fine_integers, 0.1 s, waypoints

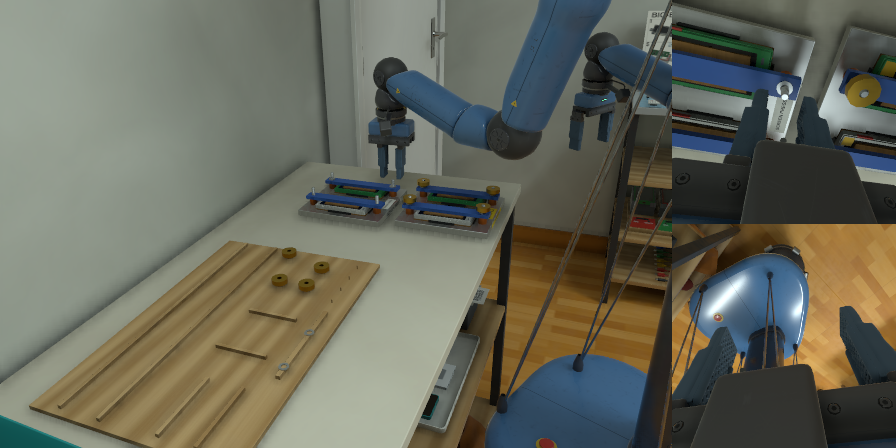R 243 -262 81, 0 0 -100, -26 -97 0, 94. L 506 190 78, 1 0 -100, -93 -37 -1, 28. Base. Camera -324 1152 567, 66 -61 -44, -70 -71 -6
24329,-26173,8088,-31139,4073,35,9400,50609,18969,7767,-25999,17561,-64,2849,0,0,0

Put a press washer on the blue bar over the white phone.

24297,-26168,8041,-31141,4074,30,9400,47973,24111,8991,-26036,17572,13,2895,-27,45,1
